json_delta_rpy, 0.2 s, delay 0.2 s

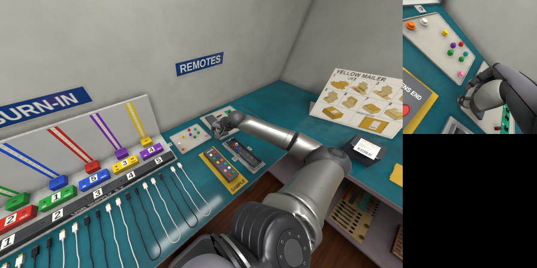R 454 -389 70, -1 0 -100, 100 -7 -1, 6, tips 13 26 104, 13 53 106, 5 37 62, -8 34 55. Base. Head -36 47. Camera 114 -50 591, 55 -40 -73, -59 -81 0

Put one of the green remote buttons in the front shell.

{"arm": {"position": {"x": 19.3, "y": 10.7, "z": -13.4}, "rotation": {"roll": -0.1, "pitch": -0.1, "yaw": -1.4}}}
